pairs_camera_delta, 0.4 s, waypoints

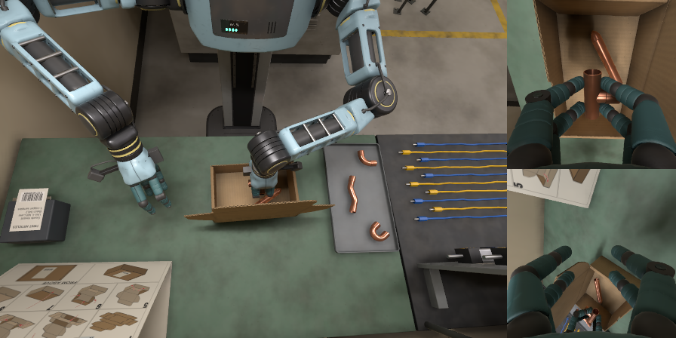R -227 66 594, 17 74 65, -38 -56 73, 46, tips 19 -31 131, 19 32 131, -19 31 131, -19 -31 131. L 18 35 698, -5 31 95, 10 95 -30, 15, tips 19 17 131, 19 -15 131, -19 -15 131, -19 17 131. Base. Camera 795, 6 -31 -95

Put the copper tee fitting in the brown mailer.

R: position x=-1 y=+0 z=+0 rotation rx=+0.0 ry=+0.0 rz=-0.1 grip=+1 thumb thumb_x=+0 thumb_y=+0 thumb_z=+0 index index_x=+0 index_y=+0 index_z=+0 middle middle_x=+0 middle_y=+0 middle_z=+0 ring ring_x=+0 ring_y=+0 ring_z=+0 | L: position x=-74 y=+54 z=+60 rotation rx=-0.7 ry=-0.2 rz=+0.7 grip=-15 thumb thumb_x=+0 thumb_y=-11 thumb_z=-4 index index_x=+0 index_y=+17 index_z=-8 middle middle_x=+0 middle_y=+16 middle_z=-7 ring ring_x=+0 ring_y=-16 ring_z=-7 | base forward=+0 left=+0 turn_left=+0.0
